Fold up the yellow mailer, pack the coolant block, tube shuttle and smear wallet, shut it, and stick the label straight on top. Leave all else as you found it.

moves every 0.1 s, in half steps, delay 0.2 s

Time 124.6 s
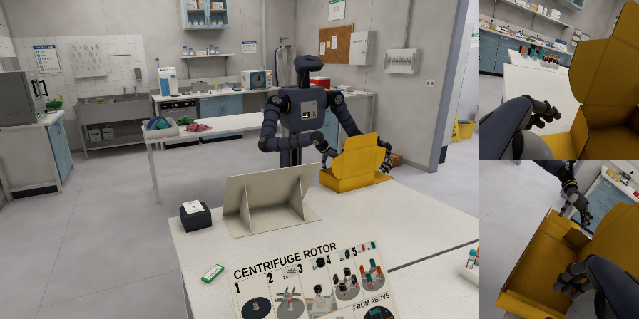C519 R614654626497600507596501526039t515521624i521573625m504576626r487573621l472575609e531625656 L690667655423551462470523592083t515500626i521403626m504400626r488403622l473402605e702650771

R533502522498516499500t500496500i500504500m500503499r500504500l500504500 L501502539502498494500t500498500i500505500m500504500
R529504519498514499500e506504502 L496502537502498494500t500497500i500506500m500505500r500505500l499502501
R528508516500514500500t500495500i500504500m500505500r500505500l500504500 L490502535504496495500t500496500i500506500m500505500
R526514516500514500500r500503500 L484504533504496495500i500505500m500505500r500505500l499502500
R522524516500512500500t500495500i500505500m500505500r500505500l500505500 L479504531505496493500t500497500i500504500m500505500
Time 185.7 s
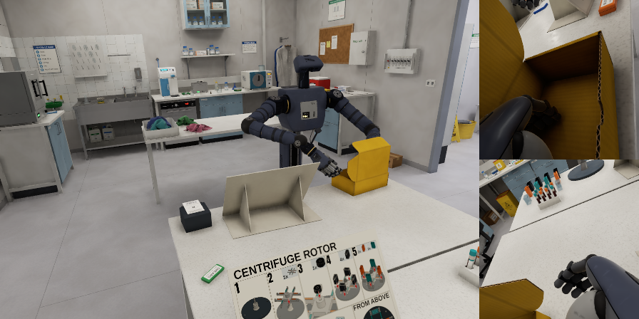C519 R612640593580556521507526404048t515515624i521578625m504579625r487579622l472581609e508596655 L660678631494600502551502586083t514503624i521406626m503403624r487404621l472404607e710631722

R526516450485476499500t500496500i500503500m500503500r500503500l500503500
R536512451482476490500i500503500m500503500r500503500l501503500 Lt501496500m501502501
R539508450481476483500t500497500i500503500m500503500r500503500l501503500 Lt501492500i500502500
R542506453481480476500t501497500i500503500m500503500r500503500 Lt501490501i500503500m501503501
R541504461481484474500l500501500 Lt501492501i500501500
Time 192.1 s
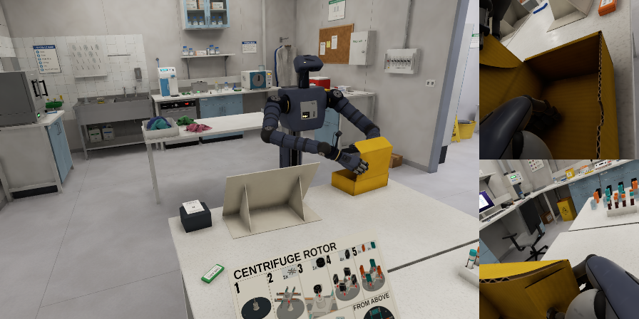C519 R648642601576553536543500410009t515535623i521558624m504559624r487557622l472559609e534609648 L659678631494600502551501586084t514503624i521405626m503404624r487404621l472404607e710631722

Rl501498500
Rt501506499i499495499m500498500r500498500
Rt501510497i499494498m500497499
R501504498t501512496i499492497l500499500
R498504499t501513496r501496498
R496504501t501506498i500496499m500499500r500498499
R493504502t500499500i501500500m501500500r500501500l500501500
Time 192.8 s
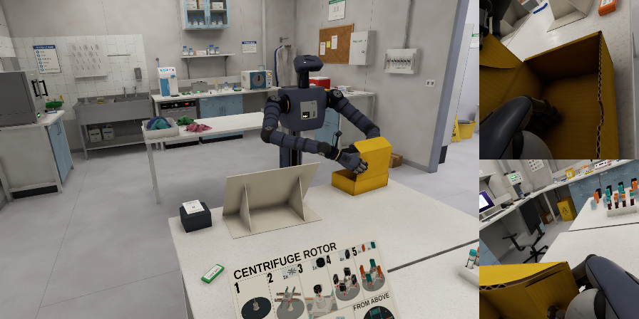C519 R648642601576553536543500410005t515536623i520556624m504556624r487555622l473556609e534609648 L659678631494600502551501586084t514503624i521405626m503404624r487404621l472404607e710631722

R490504499t500498500i500501500m500501500r500502500l500502500
R490504499t500498500i500503500m500503500r500503500l500504500
R488502498t500501500i499500500m500501500r500500499l500501500
R486502497t500500499i500501500m500501500r500501500l500501500
R481502493t500494500i500508500m500508500r500505499l500510500
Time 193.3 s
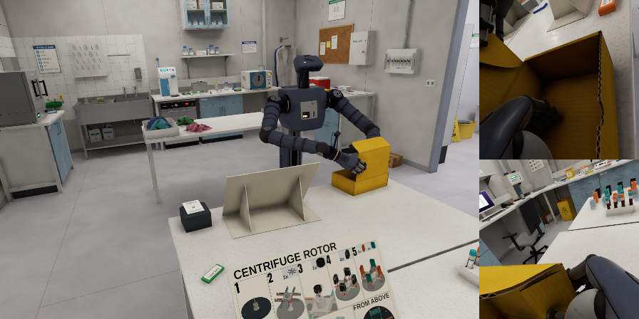C519 R646642602576553536543500410012t516532624i521559625m504559625r487559622l473558609e532609648 L659678631494600502551501586084t514503624i521405626m503404624r487404621l472404607e710631722

R475502491t500492500i500510500m500511500r500513500l500511500
R468502489t500492500i500509500m500509500r500514499l500511500
R462502487t499492500m500505500r501509499l500507500
R458502485t500492500i500505500m500504500r501505500l500507500e473500510
R455500482t500497500r500501500e473500510
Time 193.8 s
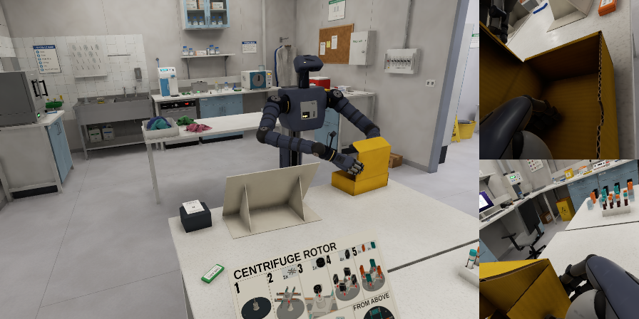C519 R640642600576553536543500410030t515524624i520569625m504569625r487571622l472569609e528610650 L659678631494600502551501586084t514503624i521405626m503404624r487404621l472404607e710631722

R465502484t500501500m500502500e480502508
R484504490
R499502496
hold
hold
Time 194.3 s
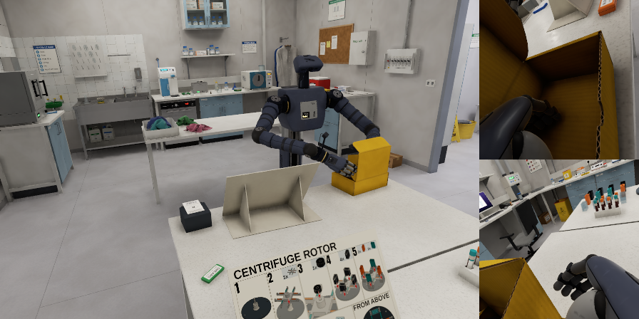C519 R631642597576553536543500410039t515519624i520574625m504573625r487574621l472576609e522610652 L659678631494600502551501586084t514503624i521405626m503404624r487404621l472404607e710631722

hold
R476498509495498507500t500497500i501503500m500503500r500503500l500503500 L500518506
R450494521490496516500t500495500i501505500m500505500r500505500l500505500 L500506506
R440492528487496519500i500505500m500505500r500505500l500505500 L499486508
R444492533487496519500t500496500i500504500m500504500r500504500l500504500 L495462509e512480496
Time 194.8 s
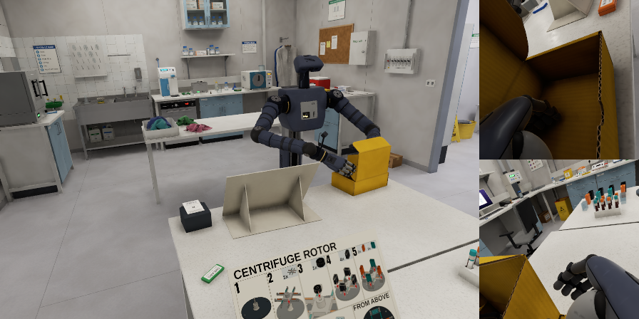C519 R626641600573559535544499410044t515517624i521576625m504576625r487577621l472579610e517607653 L660678632494600502551501586083t514502624i521405626m503403624r487404621l472404607e710631722

R450494535489496519500t500496500i500504500m500504500r500504500l500504500 L487426512500502500500t500501500i500499500
R453494537489496519500t500496500 L480404521i500499499
R453496537490496518500t500495500i500504500m500504500r500504500l500504500 L474396527
R450496535490496518500 L471396528498500499500
R448496535490494518500t500495500i500505500m500505500r500505500l501502500 L468400531
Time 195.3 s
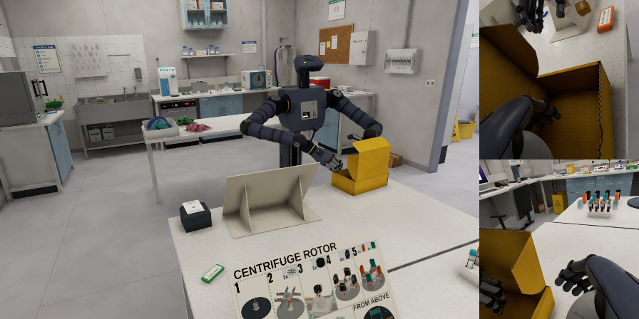C519 R612640609561574530547497412056t515511624i521582625m504582625r487583621l472586610e503597658 L656659636494600503552501585083t515502625i521405625m504404625r487404621l472404607e714624721

R450496535489494519500t500497500i500503500m500503500r501503500l500502500 L465402532
R451496536489494519500t500495500i500505500m500505500r501505500l500504499 L467402529501502498500
R453496537490496518500t500497500i500503500m500503500r500503500 L469404523
R465498528493496513500t500497500i500503500m500504500r500503500l500503499 L475400510
R482500515495498507500 L482394498502500501500
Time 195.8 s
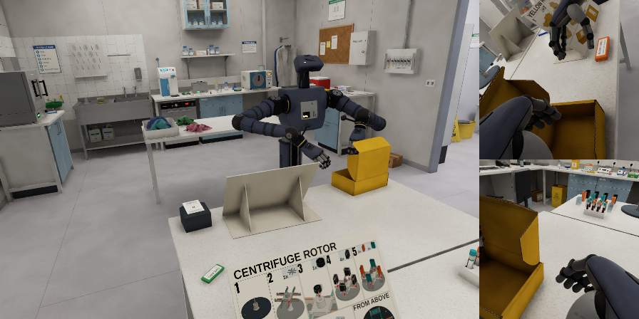C519 R599640617547585525551496414068t515505624i521588625m504588625r488589621l472590609e495593664 L648635643496600502552501585083t515502625i521404625m504404625r487404621l472404607e716618716

R494500504 L489394488
L494394481504498501500
R500500500 L493392478
L490392480e478426459
Re501494498 L491394478
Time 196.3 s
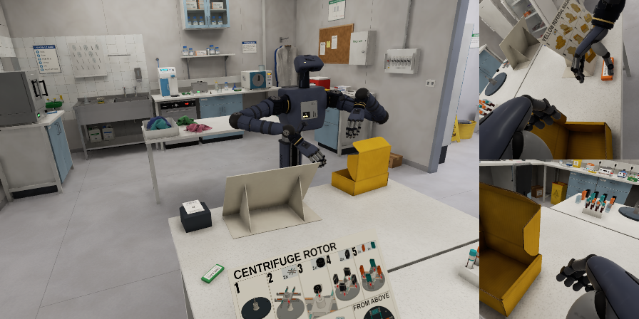C519 R595640619543587522552496415072t515503624i521590625m504591625r488591621l472593608e491591668 L644604641495600504552500586083t515502625i521404625m504404625r487404621l472404607e711600702

L493400477499500502500
L495438483
L498480495
hold
hold
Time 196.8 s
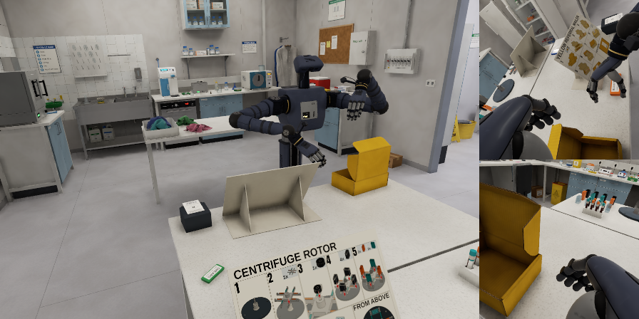C519 R595640620543587522552496415072t515503624i521590625m504591625r488591621l472593608e491590668 L642585636494600504552500586083t515502625i521404625m504404625r487404621l472404607e706586695

hold
hold
R499498504 L501500503
hold
hold
hold
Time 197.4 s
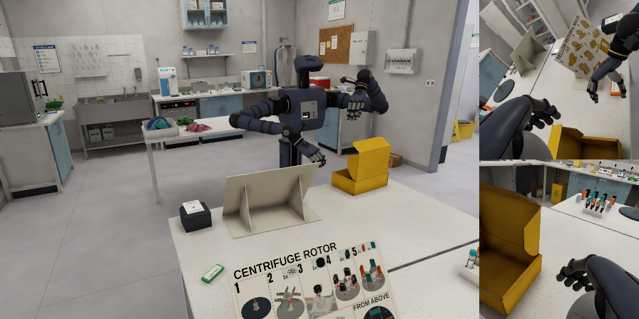C519 R595640620543587522552496415072t515503624i521590625m504591625r488591621l472593608e491590668 L642585636494600503552500586083t515502625i521404625m504404625r487404621l472404607e706586695

hold
B500500498
B502500493
B503500486
B505500480
B506500474
